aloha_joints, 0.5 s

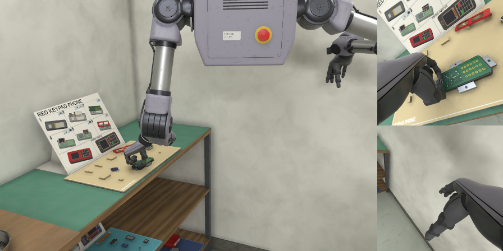R joints -13 72 124 45 -58 38, 456 -444 344, 0 0 -100, 100 0 0, 96, tips 15 -12 123, 26 105 124, 5 106 125, -16 106 122, -40 102 103. L joints -20 8 89 -32 -64 93, 280 419 17, 1 -1 -100, -23 -97 0, 1, tips 16 -34 108, 22 -57 110, 5 -43 67, -12 -41 59, -27 -38 54. Torso joints 675. Base. Camera -1131 97 648, 95 6 -30, 6 -100 -2
[-0.356, 0.134, 1.546, -0.564, -1.121, 1.631, 0.01, 0.016, -0.034, 0.108, 0.022, -0.057, 0.110, 0.005, -0.043, 0.067, -0.012, -0.041, 0.059, -0.027, -0.038, 0.054, -0.235, 1.250, 2.162, 0.793, -1.014, 0.672, 1.00, 0.015, -0.012, 0.123, 0.026, 0.105, 0.124, 0.005, 0.106, 0.125, -0.016, 0.106, 0.122, -0.040, 0.102, 0.103, 0.675, 0.000, 0.000, 0.000]

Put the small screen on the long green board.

[-0.370, 0.139, 1.605, -0.549, -1.160, 1.607, 0.04, 0.016, -0.032, 0.108, 0.022, -0.059, 0.110, 0.005, -0.043, 0.072, -0.012, -0.040, 0.064, -0.027, -0.037, 0.057, -0.235, 1.251, 2.161, 0.793, -1.013, 0.672, 1.00, 0.015, -0.012, 0.123, 0.026, 0.105, 0.124, 0.005, 0.106, 0.125, -0.016, 0.106, 0.122, -0.040, 0.102, 0.103, 0.675, 0.000, 0.000, 0.000]
